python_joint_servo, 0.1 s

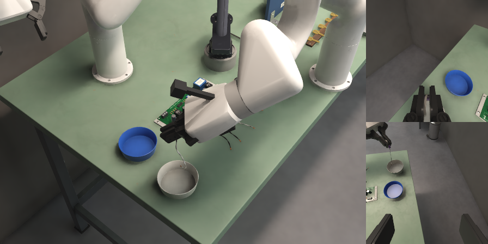R joints -60 -47 4 148 48 85 -107, 342 -432 328, 57 42 -71, 65 -76 7, 89. L joints 38 11 0 121 85 38 -116, 470 -100 202, 6 -82 -57, -100 -7 0, 7. Camera 1063 -24 897, -67 -6 -74, -7 100 -2
right.servo_j([-1.046, -0.812, 0.074, 2.586, 0.838, 1.477, -1.870])
right.gripper.move(0.089)
left.servo_j([0.660, 0.197, -0.003, 2.115, 1.482, 0.658, -2.032])
left.gripper.move(0.007)

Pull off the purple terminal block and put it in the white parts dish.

left.servo_j([0.654, 0.241, 0.004, 2.116, 1.541, 0.654, -2.106])
left.gripper.move(0.000)
